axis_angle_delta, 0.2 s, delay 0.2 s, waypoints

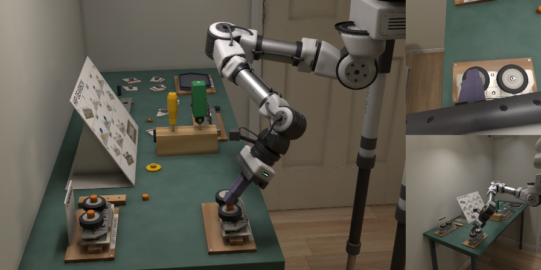R 610 275 104, 60 10 -79, 16 -99 0, 0. Base. Camera 749 1412 781, -6 -91 -41, -100 7 -1

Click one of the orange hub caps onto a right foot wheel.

position: 0.1 0.1 -0.2; rotation: -0.19 0.92 -0.34 1.3
base: 0.0 0.0 0.0
